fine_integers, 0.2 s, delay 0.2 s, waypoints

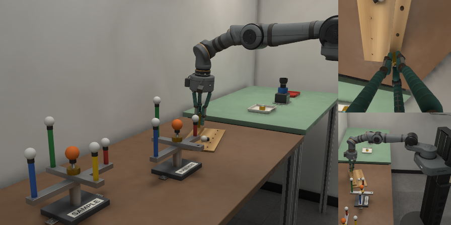R 673 -313 849, 6 -2 -100, 61 79 2, 12. Base. Camera 327 1143 1253, 30 -92 -24, -95 -31 0
67256,-31301,84893,9986,29124,19,1174,0,0,0

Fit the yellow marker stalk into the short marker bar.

67017,-31089,86700,9985,29122,18,0,-34,6,0
